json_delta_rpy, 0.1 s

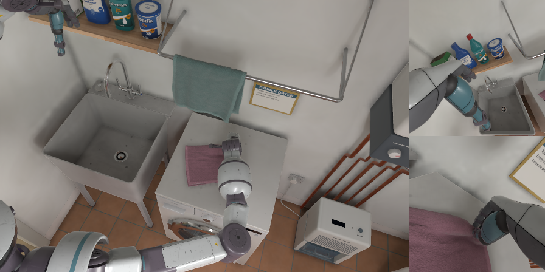R 747 -669 907, 5 -1 -100, 96 -29 5, 0, tips 23 51 150, 30 72 154, 6 71 153. L 687 -63 1650, 0 0 -100, -100 0 0, 119, tips 21 13 152, 30 -130 154, 6 -130 154. Camera -98 -508 2265, 56 -1 -83, 3 -100 4

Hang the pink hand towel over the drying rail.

{"right": {"position": {"x": -12.6, "y": 1.1, "z": 20.0}, "rotation": {"roll": 0.3, "pitch": 0.3, "yaw": -0.9}, "index": {"index_x": -0.3, "index_y": -2.0, "index_z": 0.4}}}
